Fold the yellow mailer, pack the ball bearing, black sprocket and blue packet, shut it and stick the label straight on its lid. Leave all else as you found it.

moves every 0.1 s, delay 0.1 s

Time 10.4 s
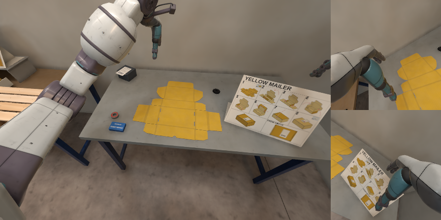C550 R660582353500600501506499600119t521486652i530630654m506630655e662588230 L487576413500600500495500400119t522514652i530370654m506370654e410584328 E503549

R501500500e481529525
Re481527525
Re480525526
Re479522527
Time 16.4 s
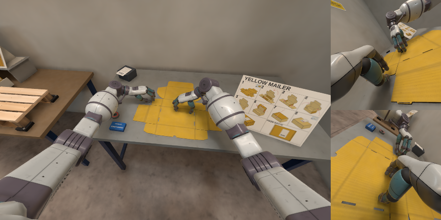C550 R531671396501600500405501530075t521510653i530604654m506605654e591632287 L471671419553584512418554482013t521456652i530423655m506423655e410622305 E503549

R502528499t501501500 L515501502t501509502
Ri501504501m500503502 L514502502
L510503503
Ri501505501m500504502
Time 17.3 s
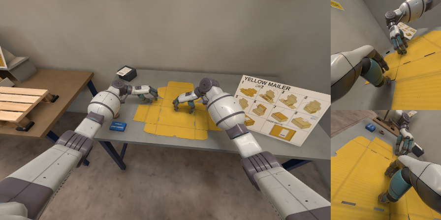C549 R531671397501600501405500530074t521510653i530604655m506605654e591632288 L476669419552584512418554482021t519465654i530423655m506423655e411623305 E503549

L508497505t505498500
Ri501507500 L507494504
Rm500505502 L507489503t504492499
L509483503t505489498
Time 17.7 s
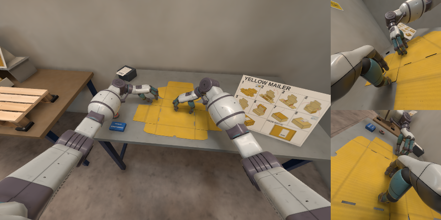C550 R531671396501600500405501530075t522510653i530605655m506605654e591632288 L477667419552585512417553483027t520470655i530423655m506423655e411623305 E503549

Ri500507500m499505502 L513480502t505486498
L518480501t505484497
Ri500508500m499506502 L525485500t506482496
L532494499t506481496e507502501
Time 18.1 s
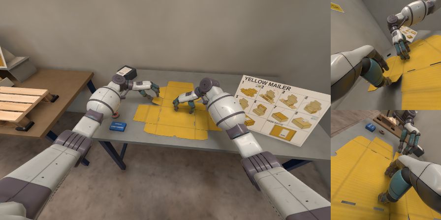C549 R531671396501600501405501530075t522510653i530605655m506605654e591632288 L480659419552585512417553483027t520471655i530423655m506423655e410622305 E503549

L539502498t506480496e512505501
Rt501502501 L542508499t504488497
Ri501508500 L540514499499500498500t501500500
Rm499506502 L534511500t500503501
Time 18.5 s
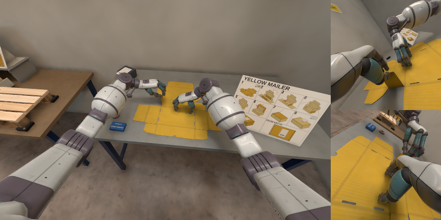C550 R531671396501600501405501530074t522511653i530606655m506606654e590631288 L494657416552584511417554483006t526450650i530423655m506423655e414624305 E503549

L527517499t499505502
L523523499t498506502
Rt500499500 L518525501t497507502
L513524502t497507501
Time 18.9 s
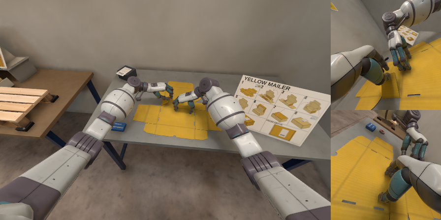C549 R531671396501600501405501530074t522511654i530606654m506606654e591631288 L504662415553584511418554483010t525454652i530423655m506423655e420626305 E503549

L507520503t498506501
L504516503t498505501
Rm499505503 L501511504t499504501
Lt498505501
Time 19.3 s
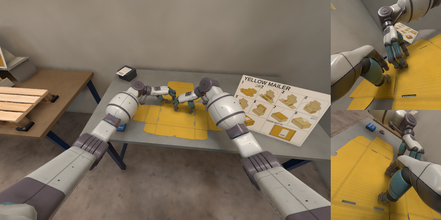C549 R531671396501600501405501530074t522511653i530605654m506606654e591631288 L508667415553584512418555483015t522459653i530423655m506423655e423628304 E503549

Rt500499500 Lt498507501
Lt498508502
Rm499507502 L502507504t498509502
L504494504t498510502
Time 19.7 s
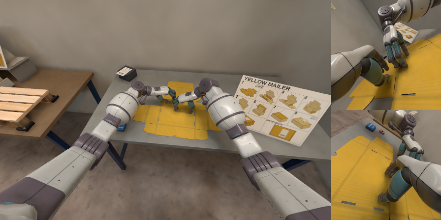C549 R531671397501600501405501530076t521510653i530607655m506605654e591632288 L508668415553584512418554483014t522457652i530423655m506423655e424628305 E503549

L504479503
Rm499508502 L496463503500499500500t499506501e481494501
Rt499500500i500505501m499508503 L486457501500497500500e472494497
L480466491499491499500t501496500e462504481
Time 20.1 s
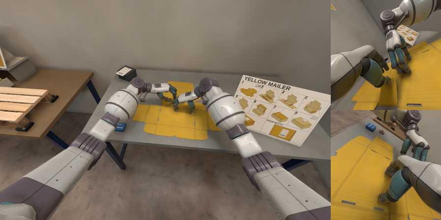C550 R531671396501600501405501530076t522510653i530607655m506605654e590632287 L508659414553584512418554483023t520467654i530423655m506423655e420627304 E503549

Ri500504500 L479481479499486499500t501495499e457515463
L480495471499482499500t501495499
L482499471500481499500
Ri499504500 L484503471499481499500
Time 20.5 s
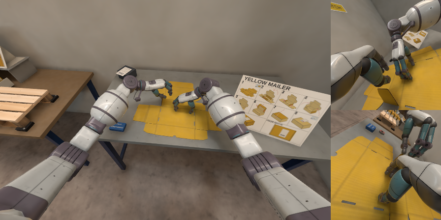C550 R531671396501600501405500530076t522510653i530607655m506605655e591632288 L500647407550584521422554468019t521463653i530423655m506423655e404630292 E503549

Ri499503500 L485503471499481499500
Rm499509502 L485503471500481499500
L486503471500481499500e495524448
Rt499500501 L489504470500482500500e512531445
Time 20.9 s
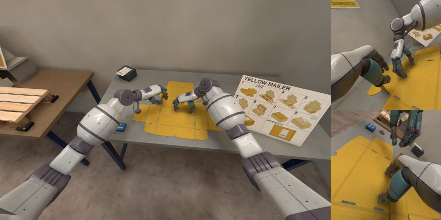C550 R531671396501600501405500530076t522510653i530607655m506605654e591632287 L493646394543584534434554448018t521462653i530423655m506423655e391636273 E503549

Ri499502500 L493506470499481500500
Rm499510502 L498508467499481500500
L505512464500480500500
Rm499506502 L513516460500480501500
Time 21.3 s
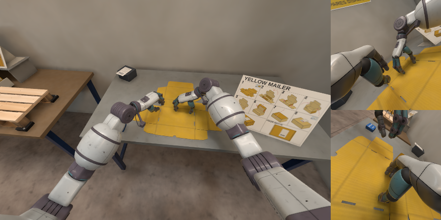C550 R531671396501600501405501530075t521510654i530607655m506605654e591632288 L490646380534583544450555433018t521462653i530423655m506423655e400650250 E503549

Rt500503500i500498500m500501501 L520519457499480501500e577528425
Rt500507500i500496500m500499500 L524519455499480502500e566517429
Rt500508500i500495500m500498500 L525521455499480502500e554507434
Rm500499500 L524525457499481501500e545500438
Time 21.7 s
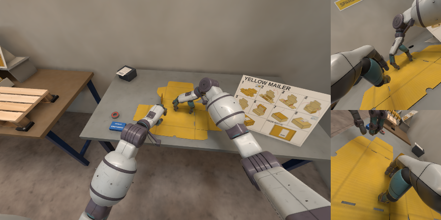C550 R531671396501600501405501530075t521509654i530606654m506604654e590631288 L495651362521583551470555422018t521462653i530423655m506423655e426661221 E503549

Rt500507500i500497501 L522529462499484501500e536496446
Rt500506500m500500501 L516534477499490501500e512496468
Rt500505500i500498501 L509536492499495501500e488498492
Ri500498500 L502532502e475499507
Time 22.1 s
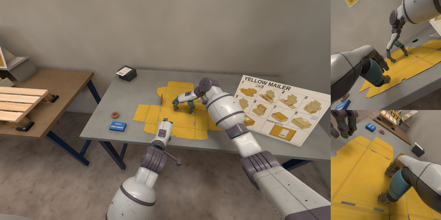C549 R530671396501600500405501530075t521509653i530606655m506604654e590631288 L502661346509583554487555417018t521462653i530423655m506423655e439660201 E503549

Rt500503500m500500501 L500525504e475500511
Ri500499500 L502514509e481501516
Rm500502501 L503507514e486502521
R503528498t500504500 L504504517e489501523
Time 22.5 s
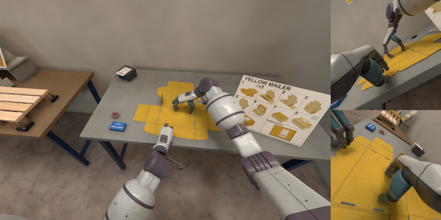C550 R531671396501600500405501530076t521508653i530605654m506603654e591631288 L503670346508583555489555417016t521460653i530423655m506423655e431660204 E503549

Rt500503500 L502503516t500502501e490501520
L501504512e494501513
hold
Lt501496500
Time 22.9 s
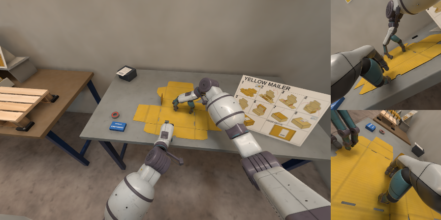C549 R531671397501600501405501530076t521509653i530606654m505604654e590632288 L504669351508584554489554417022t521465654i530423655m506423655e427660212 E503549

Lt501495499
Lt501494499
L500505508t502493499e495500504
L500502509e491499508
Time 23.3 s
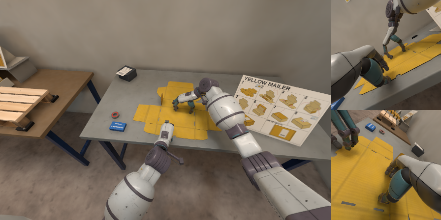C549 R531671397501600501405501530076t521509653i530606654m505604654e590632288 L504669350507584553489554416021t521465654i530423655m506423655e427660213 E503549

L500499509t502492499e493499508
L501495508t501490498
L502490508t501487497
L502486511t501485496
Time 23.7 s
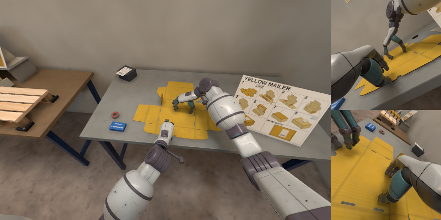C550 R531671396501600500405501530076t521509653i530606654m506604654e591632288 L504667351507584553489554416025t522468655i530423655m506423655e424660215 E503549

L502483516t501484496
L503482521t501482496e500501523
L504484527t502479495e495500533
L505489533t503477494e496499536
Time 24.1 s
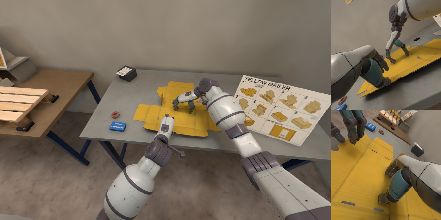C549 R531671397501600501405501531076t521509653i529606654m505604654e590632288 L505659355507584553488554416027t519471655i530423655m506423655e425660221 E503549

L505495540t505474494e503499536
L506502546t507471493
L506512548t509473493
L507519544t508490497
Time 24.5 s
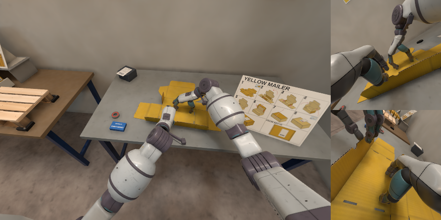C550 R531671397501600501405501531076t519509653i528606654m506604654e590632288 L506655369507585552488553416002t523446648i530423655m506423655e426659239 E503549

L505512531t500510504
L503511522t497516506
L502512517t497515505e497498511
L503511514t498508502e492497513
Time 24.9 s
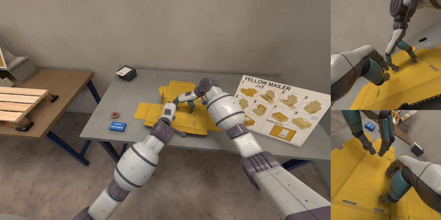C550 R531671397501600501405501531076t519509653i528606654m506604654e591632288 L508659378507584554488554417012t523456652i530423655m506423655e429659243 E503549

L502509509
hold
hold
hold
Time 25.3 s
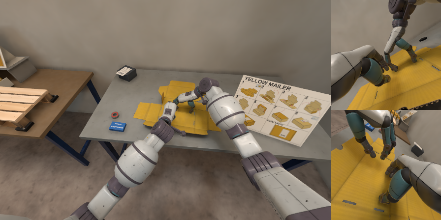C550 R531671396501600501405501531076t519509653i528606654m506604654e591631287 L508660380508584554488555417017t521461653i530423655m506423655e427658246 E503549

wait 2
L500503504
L500505505
L501505506
hold
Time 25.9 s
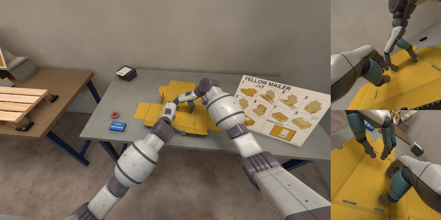C550 R531671397501600501405501531076t519509653i528606654m506604654e591632287 L508661381508584554488555417017t521461653i530423655m506423655e427658247 E503549

hold
L500503502
hold
L499497499
